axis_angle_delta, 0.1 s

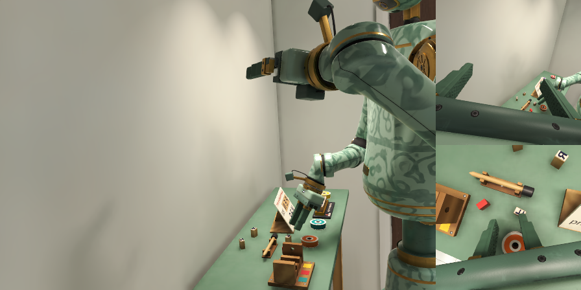R 340 -107 77, 47 15 -87, 31 -95 0, 34. L 362 366 549, 48 -88 -7, -87 -45 -20, 110. Base. Camera 371 1058 553, 17 -97 -17, -98 -15 -9

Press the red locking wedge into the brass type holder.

right position: 0.7 2.0 0.0; rotation: 0.10 -0.11 0.99 9.4
left position: 0.0 0.0 0.0
base: 0.0 0.0 0.0
